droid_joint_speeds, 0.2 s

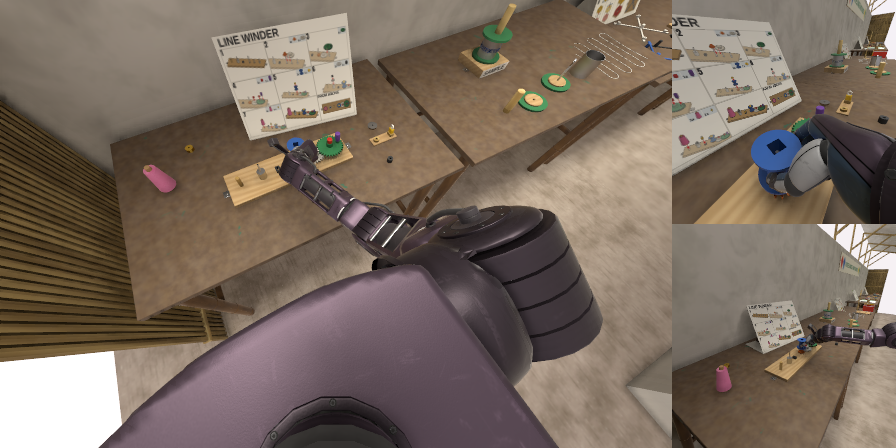R joints 24 9 -23 72 -31 -62 122, 620 -188 73, 67 16 -73, 24 -97 1, 16, tips 12 19 104, 13 57 105, 6 38 53, -9 36 47, -18 35 43. Torso joints 792. Base. Head -30 66. Camera 103 -32 670, 35 -20 -91, -50 -87 0

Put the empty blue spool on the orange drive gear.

[0.00, -0.01, 0.00, -0.09, -0.04, 0.07, 0.06, 0.99, 0.000, 0.000, 0.000, 0.000, 0.000, 0.000, 0.000, 0.000, 0.000, 0.000, 0.000, 0.000, 0.000, 0.000, 0.000, 0.000, 0.000, 0.000, 0.00, 0.00, 0.00]
